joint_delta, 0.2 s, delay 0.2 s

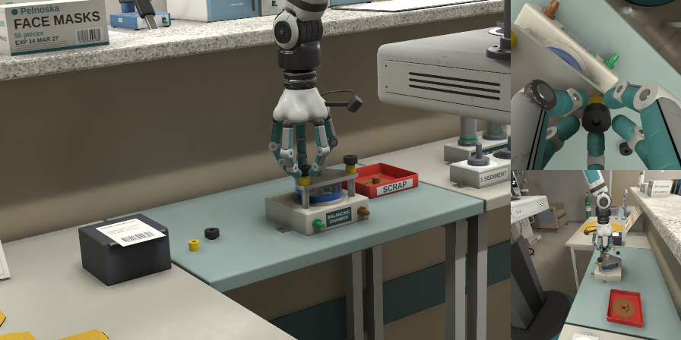R joints -9 42 113 0 24 -66, 524 72 125, 0 0 -100, 27 96 0, 33, tips 0 -24 146, 24 -7 146, 14 20 147, -14 20 147, -23 -8 146. Torso joints 799. Base. Camera -678 972 532, 81 -53 -26, -56 -82 -6

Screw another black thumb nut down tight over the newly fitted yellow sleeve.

R498499501496501003500t500500501i500500500m500500500r500500500l501500500 B500500500
